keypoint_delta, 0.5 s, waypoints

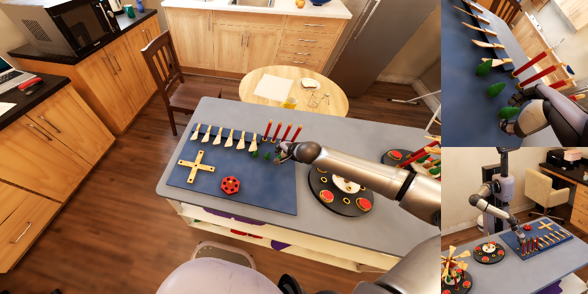R 251 568 363, 0 100 0, -2 0 100, 29, tips 13 18 104, 20 59 106, 5 60 106, -8 34 55. Base. Camera 607, 0 81 59, 100 0 0

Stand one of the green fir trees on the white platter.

R500510500499500526501500476t500504500i500491500m500489500r500500500 B500500500
